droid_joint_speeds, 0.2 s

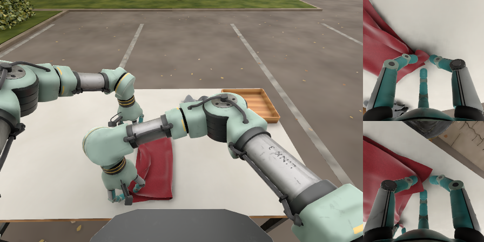R joints 82 -14 -100 90 112 -99 46, 340 176 850, 0 0 -100, -1 100 0, 30, tips 0 -23 147, 20 11 147, -20 11 146. L joints 96 25 -122 71 -95 75 111, 597 201 850, -1 -1 -100, -1 100 -1, 30, tips 0 23 147, 20 -12 147, -20 -11 147. Torso joints 360. Base. Head 0 45. Camera 109 2 1397, 70 0 -71, 0 -100 0

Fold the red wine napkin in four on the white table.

[0.03, -0.03, 0.02, -0.04, 0.05, -0.01, -0.01, 0.79, 0.000, 0.000, 0.000, 0.000, 0.000, 0.000, 0.000, 0.000, 0.000, 0.03, 0.03, 0.00, 0.01, 0.01, 0.03, -0.03, 0.79, 0.000, 0.000, 0.000, 0.000, 0.000, 0.000, 0.000, 0.000, 0.000, 0.000, 0.000, 0.000, 0.00, 0.00, 0.00]
